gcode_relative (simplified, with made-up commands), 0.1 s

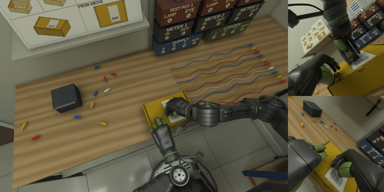R 431 2 882, -2 9 -100, 98 22 1, 0, tips 15 54 119, 26 52 124, 3 50 124, -12 51 121, -28 53 109. L 412 70 884, 71 -3 -71, -70 2 -71, 6, tips 15 -39 123, 24 -60 126, 6 -61 126, -10 -40 66, -21 -39 59. Base. Camera 275 190 1539, 40 -15 -90, -38 -93 -1

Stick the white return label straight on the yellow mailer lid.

T1 G91 G1 X-10.5 Y-1.8 Z-0.3 A0.0 B0.0 C0.0 S0.2
T2 G91 G1 X0.0 Y0.0 Z0.0 A0.0 B0.0 C0.0 S31.3
T2 M100 (thumb) 0.0 2.2 0.0
